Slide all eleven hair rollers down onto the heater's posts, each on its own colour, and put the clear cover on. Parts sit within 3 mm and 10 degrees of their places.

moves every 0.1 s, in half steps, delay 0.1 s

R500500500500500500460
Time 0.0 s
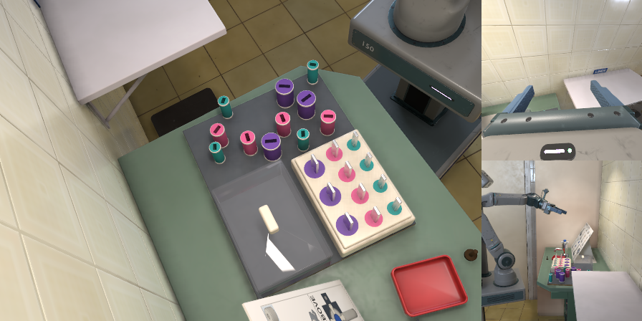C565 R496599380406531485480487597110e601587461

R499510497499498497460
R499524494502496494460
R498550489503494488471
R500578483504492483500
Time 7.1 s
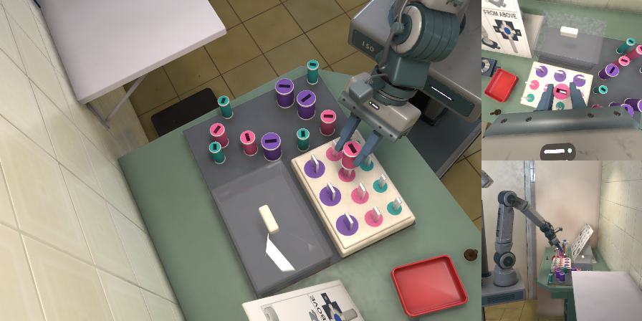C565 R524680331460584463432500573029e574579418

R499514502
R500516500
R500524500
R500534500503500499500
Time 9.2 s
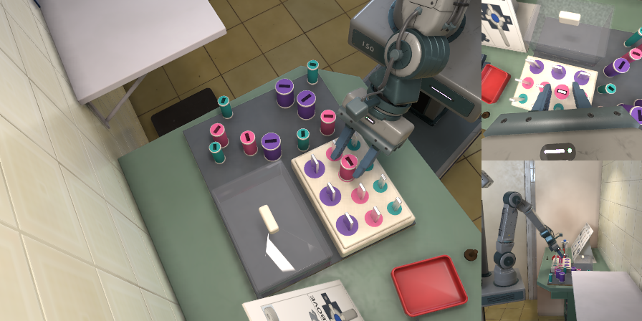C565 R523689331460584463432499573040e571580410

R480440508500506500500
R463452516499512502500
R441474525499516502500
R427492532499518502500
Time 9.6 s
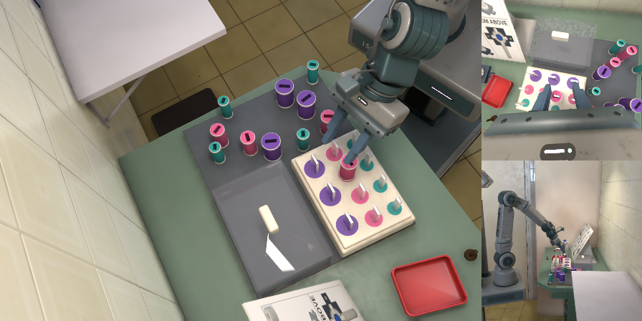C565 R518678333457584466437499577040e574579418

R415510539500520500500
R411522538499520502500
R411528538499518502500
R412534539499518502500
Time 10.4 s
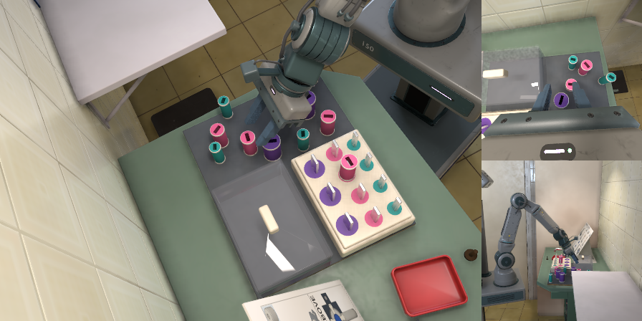C565 R482689349448583478461500592040e562582408

R473526515500512500500
R485516507500508500500
R492508504
hold
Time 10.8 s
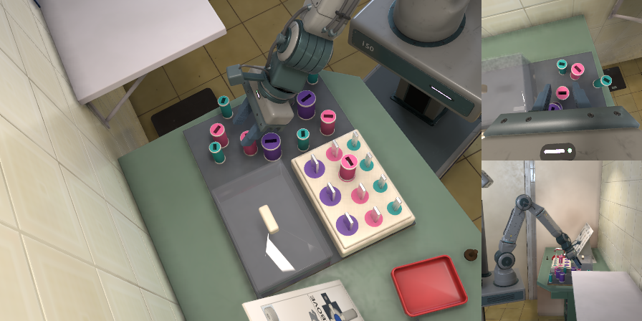C565 R476694352446583483469499595040e557584401

hold
hold
R500510500
R500524500
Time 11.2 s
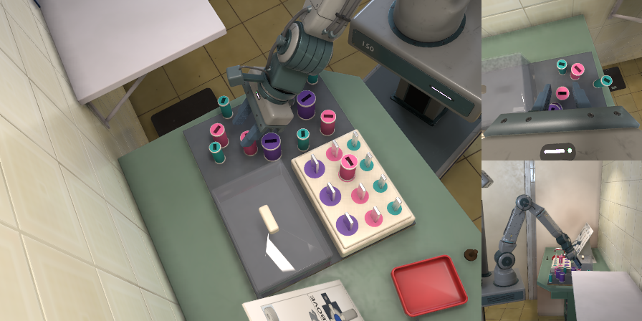C565 R476694352446582483469499595040e557585401

R501534498
R503538499
R502532501499500502500
R500522500
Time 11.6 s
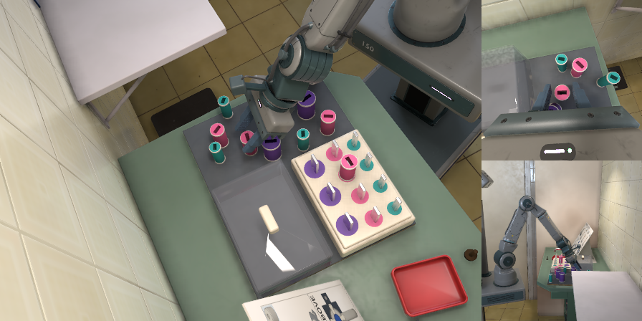C565 R476702352446582483469499595040e557587393

R500510500
hold
R499500502
hold
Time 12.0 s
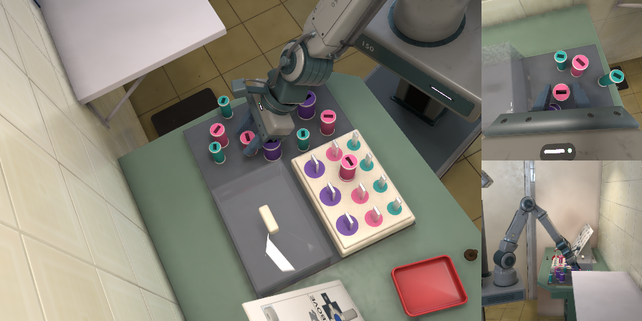C565 R476704352446582483469500595040e560589387

R500500500500500500460
hold
R500500500
hold
R500498500
R500486500
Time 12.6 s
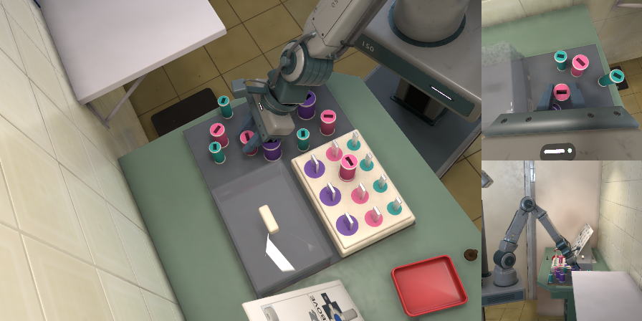C565 R476704352445582483469500595029e560589387

R500470500
R499442502
R503418499
R514410497500496500500
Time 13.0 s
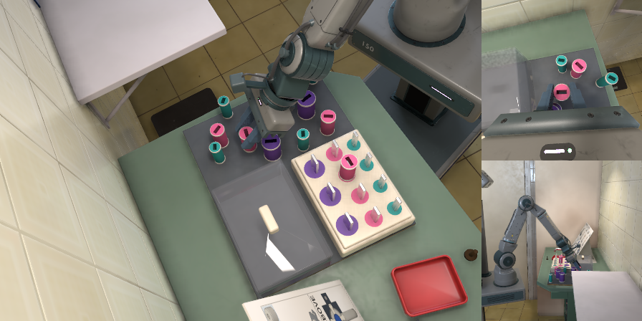C565 R476697352445582483469499595029e557586397

R529416493500494500500
R551430486500492500500
R568444481500492500500
R585462478501492498500
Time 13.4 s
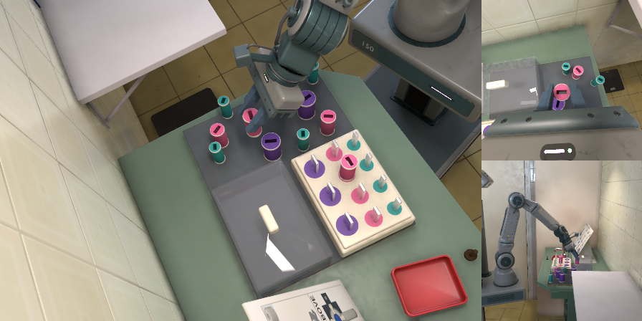C565 R482679351446582481466500594029e565580413

R596476476501492498500
R602492475500492500500
R599502476500492500500
R582516479500492500500
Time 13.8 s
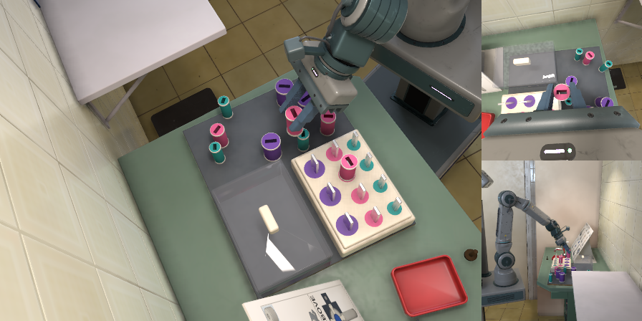C565 R503673346447582478460499592029e574578421

R563526485501494498500
R540526491499496497500
R521520495498496499500
hold
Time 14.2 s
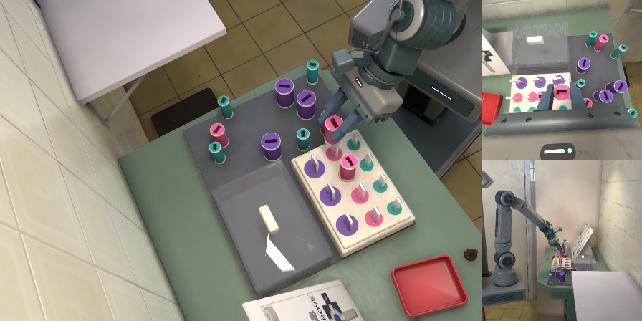C565 R517678342449582475456499590029e576578422

hold
R500500500
hold
hold
R500504500
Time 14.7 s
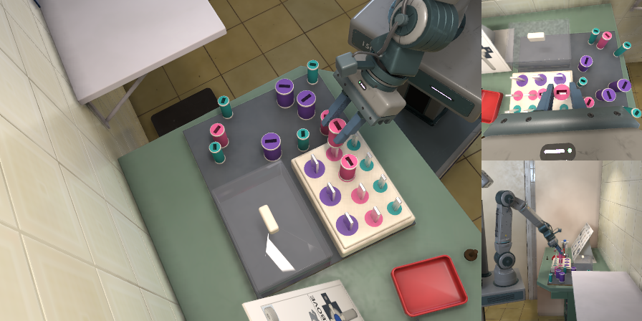C565 R518679342449582474455500589029e576578421

R500510500502498501500
R500514500
R500518500
R502526501
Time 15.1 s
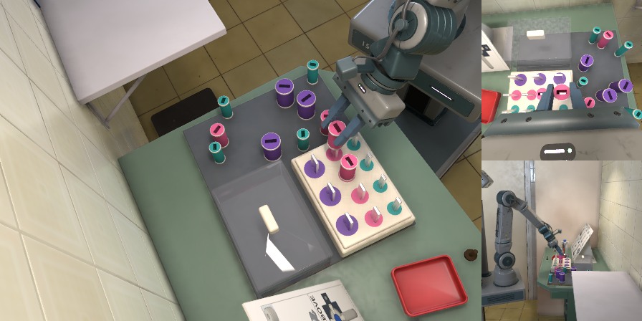C565 R518682342449582475454499589029e575578420

R502534501
R500538500
R500538500
R500532500
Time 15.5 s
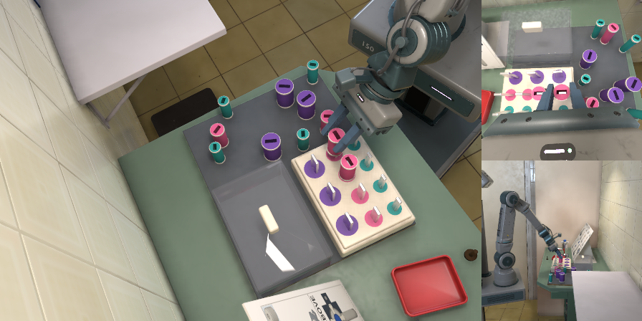C565 R518689342449582475454499589029e573579415

R500522500
R499512502
hold
hold
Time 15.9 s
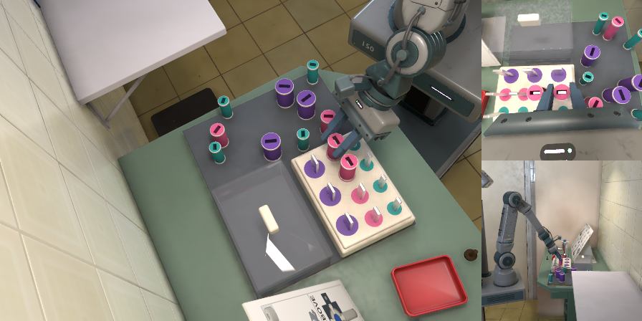C565 R518693342449582474454499589029e570580411

hold
R500502500500500500510
R500502500500500500508
hold
hold
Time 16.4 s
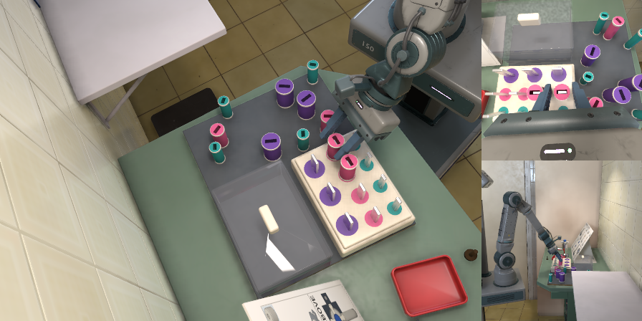C565 R518693342449582474454499589037e570580411

R499492502
R500480500
R500464500500502500500
R499450502
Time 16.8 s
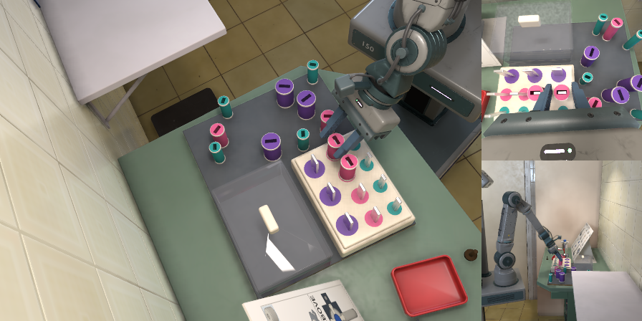C565 R518691342449582474454499589037e571580413

R495450511500508500500
R490460525498516499500
R483478542499524497500
R478498557501532498500
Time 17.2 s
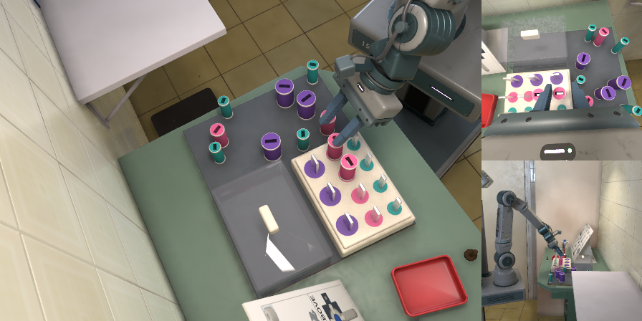C565 R517682344448582477460500592037e575578420

R475514565501536498500
R472522566499536497500
R474528567499536497500
R475532565501536498500
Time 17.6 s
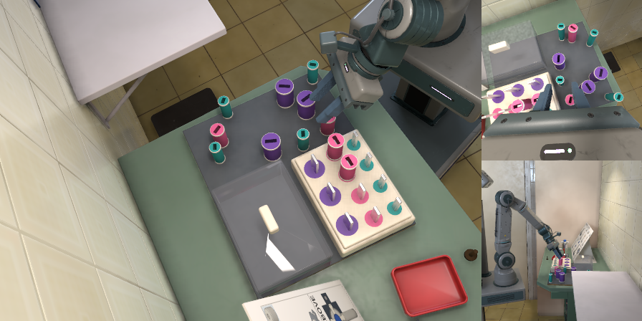C565 R512683358445583491484500599037e576578422

R479534559502536497500
R482534551501536496500
R488532538501530498500
R494526523501520498500
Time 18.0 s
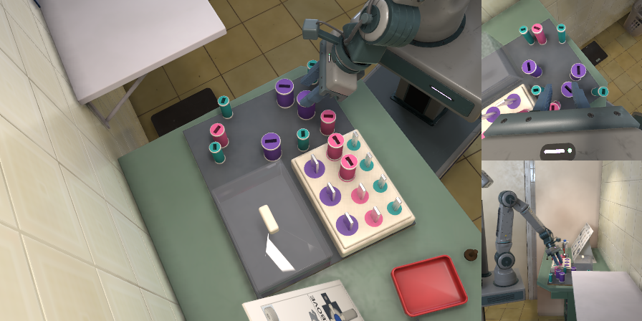C565 R507691371447585506511500599037e572579419

R499514509500512500500
hold
R500500500
hold
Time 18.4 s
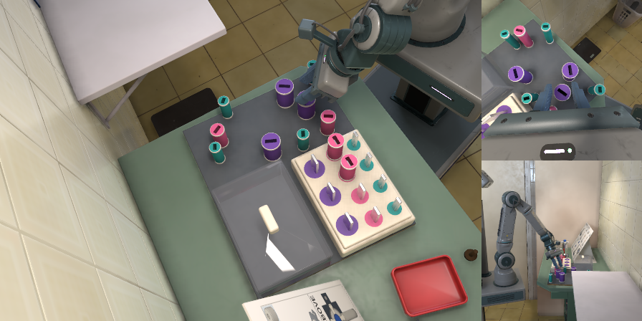C565 R506694374448585512522500598037e570579415

hold
R500504500501500498515
R501508498
R501514498
R500520500500498500500
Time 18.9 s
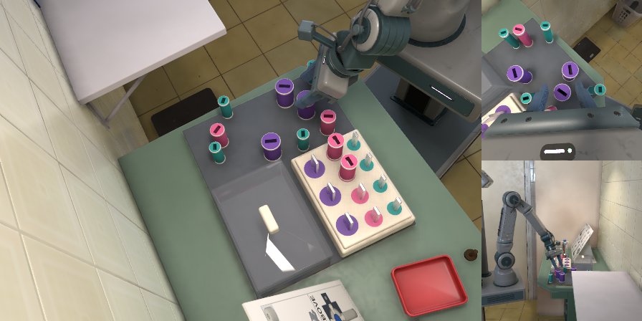C565 R506695373448585512522499598052e569579415

R500530500
R500536500
R500532500
R500522500
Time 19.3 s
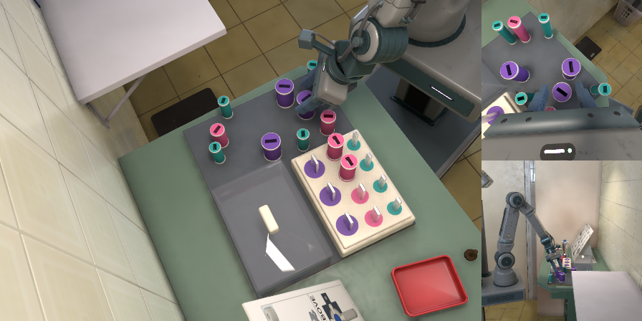C565 R506701373448585512521499598052e566581410

R500512500
hold
hold
hold
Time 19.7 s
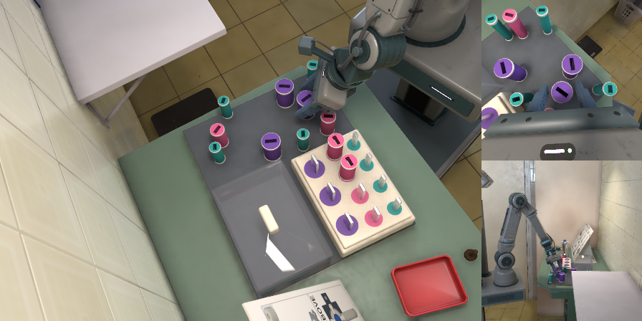C565 R506704373448585512521499598052e564582407

R502500501500500500460
R500500500500500500460
R500498500500500500463
hold
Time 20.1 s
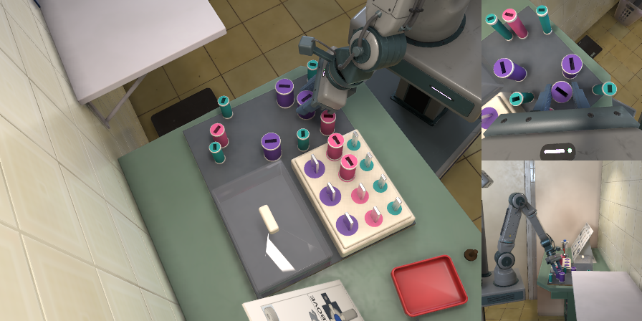C565 R506704373448585512521499598037e564581407

R500492500
R500480500
R499462497
R500442493500498500500
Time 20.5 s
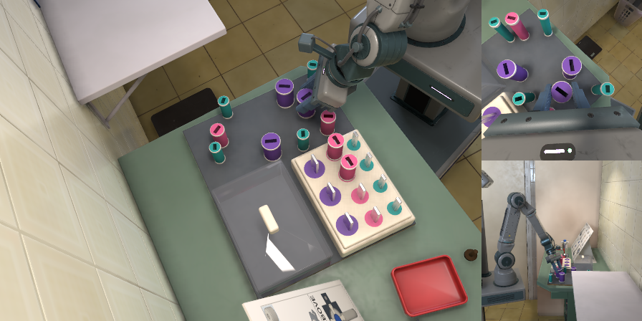C565 R506701373448585512521499598037e565581409

R503430485500490500500
R504430476500478500500
R506436463500470500500
R509444451500466500500
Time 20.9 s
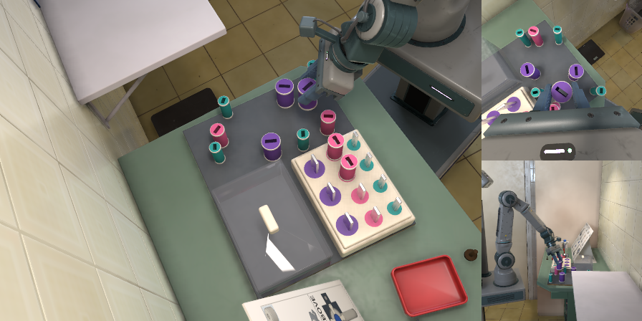C565 R507687369448585506510499600037e573579419

R512452440500462500500
R514460434500462500500
R514468430498462499500
R515476425497462501500
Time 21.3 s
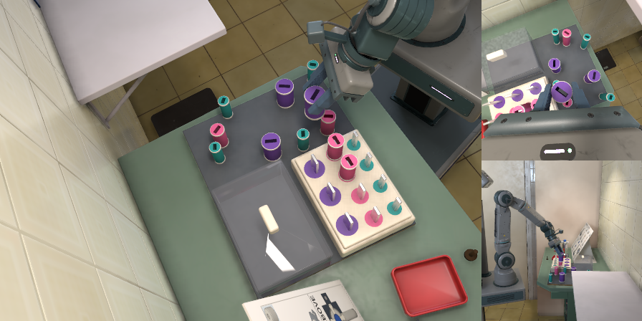C565 R510677356448585491482499598037e577578424

R515482425499462502500
R518486425500460500500
R518490425500460500500
R518494425498462499500
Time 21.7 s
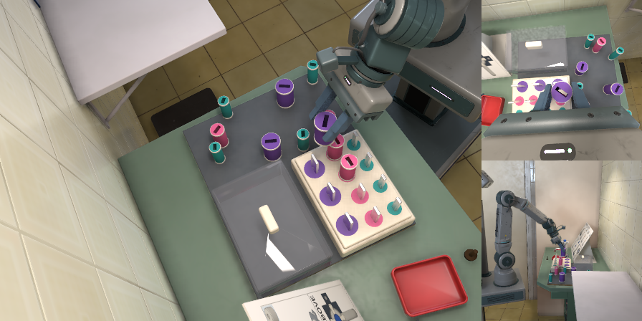C565 R513673340453585476454499589037e575578421

R519498423498462499500
R519500423500462500500
R519502426500462500500
R519508426498462499500
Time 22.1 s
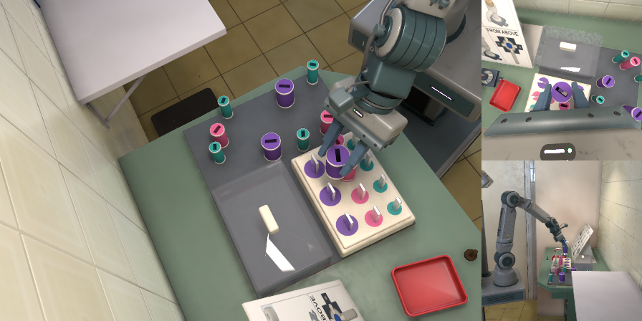C565 R517673323462585464431499572037e571579414

R519514430497462501500
R517522436499462502500
R514524451500468500500
R508522471498478499500
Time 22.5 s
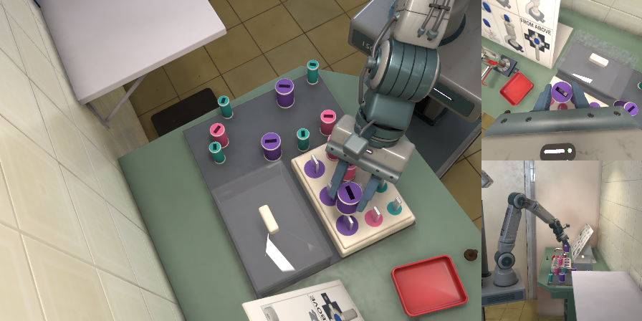C565 R521677308473585455414499550037e565582406

R503514488498486499500
hold
hold
hold
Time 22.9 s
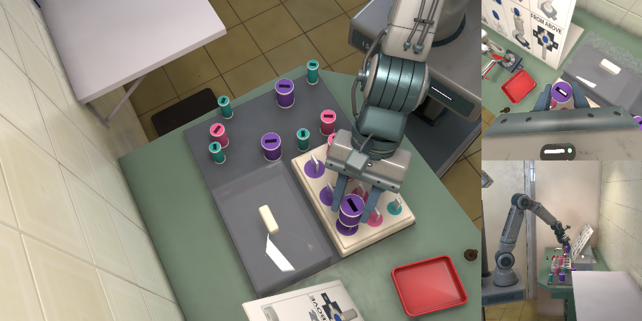C565 R522680305478585452410500543037e561583403

R502504501
R502510501501500503500
R500514500
R500516500e489504495
R499524502e483506493
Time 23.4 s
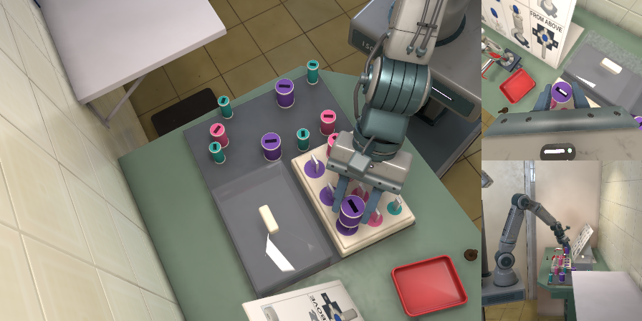C565 R522682305477585452409499542037e561583402

R499534502e483508486
R502540501
R502540501
R500530500
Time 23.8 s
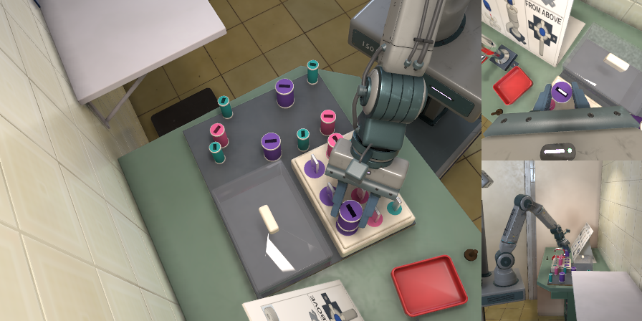C565 R522689306477585453410499543037e558585399

R500522500
hold
R502502501
hold
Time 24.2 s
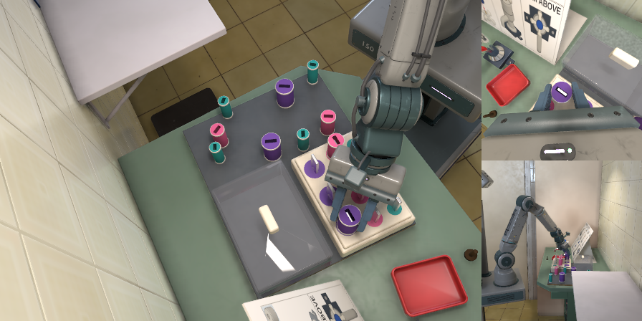C565 R522693306477585452410499543037e558586396

hold
R500502500501500498514
hold
R500502500500500500500
hold
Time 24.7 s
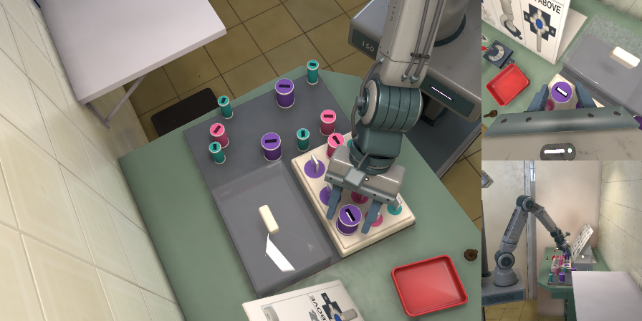C565 R522694306477585453410499543051e557586396

R500492500
R499478502
R499460504
R498442511
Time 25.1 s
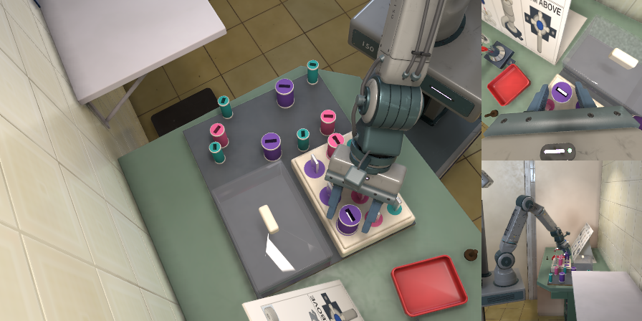C565 R522691306477585453410499543051e558585399

R493438522
R486442539
R484458545e510486556
R486478541e502492543
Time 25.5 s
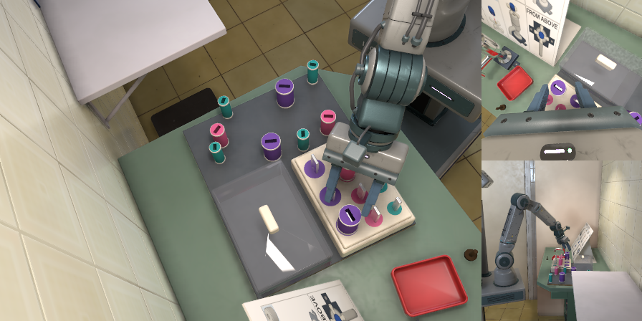C565 R521679310477585453410499543051e560582407

R485490536500498500500e495494535
R487492533e491496535
R486492534e490498536
R487494537e488500538
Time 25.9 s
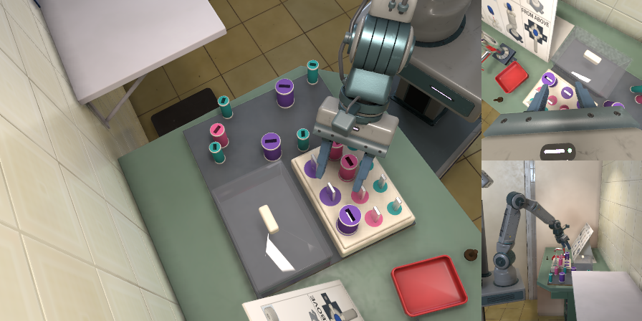C565 R518676319477585452409499542051e560581416

R486498541e485500543
R484500545e481502545
R483502546e483502546
R482502548498498499500e482504551
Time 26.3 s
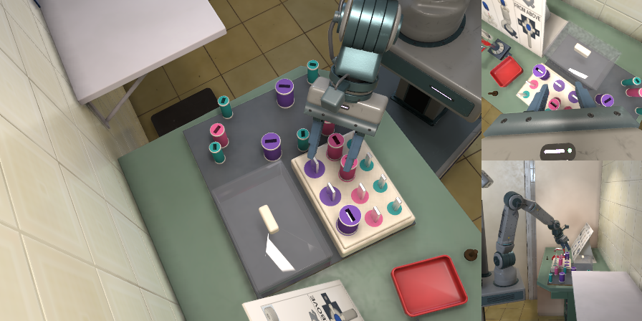C565 R515675328477585453409499542051e557581425

R478508565e470510569
R471514582e458520590
R467518594500498500500e452532605
R467522594e450544611
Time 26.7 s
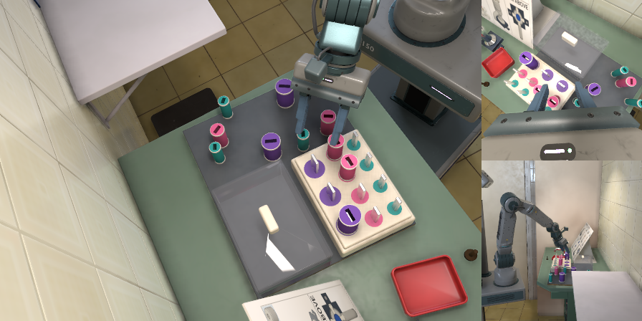C565 R510677341478585452409500541051e551583440

R467528594e449554613
R467532591501498498500e451566614
R469536588e455576612
R473542581e458586607
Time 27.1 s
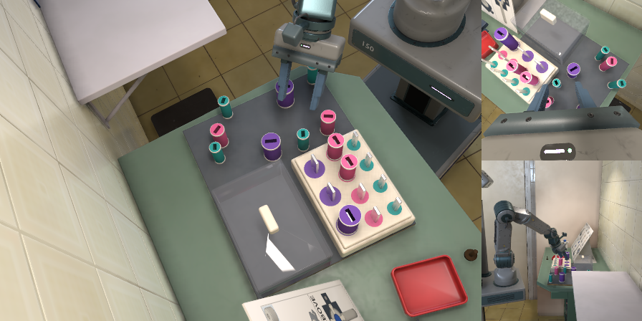C565 R503683362479585451408500539051e540594465

R478542565500498500500e467578584
R482540548e485552553
R489532531e496524524
R496522517
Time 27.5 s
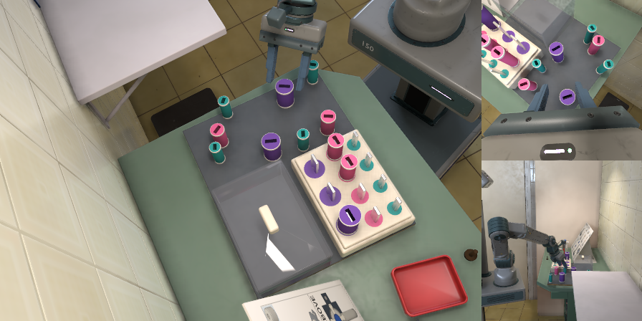C565 R498692376480585451408500538051e534610484

R498512506
R499504502
hold
hold
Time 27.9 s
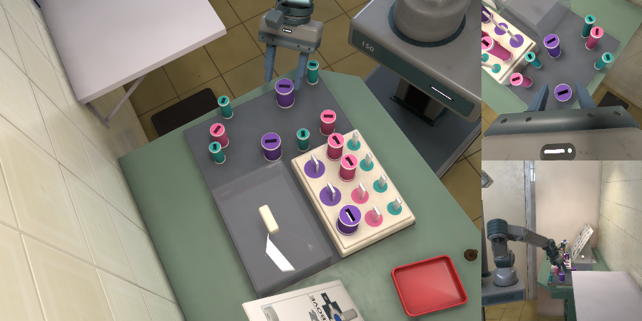C565 R497695379480585451408500538051e534611485

R500512500
R500526500499498502500
R499534502
R499536502
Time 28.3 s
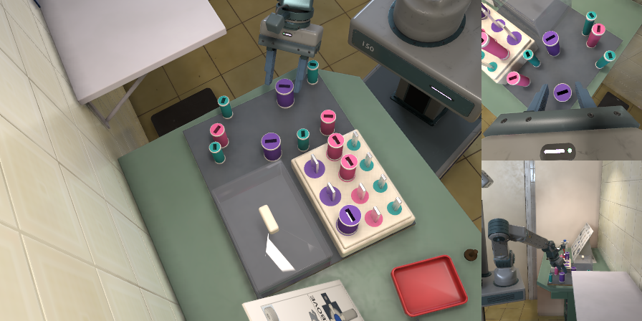C565 R497698379480585451407500537051e533611484

R501532498
R501522498
R500512500
hold
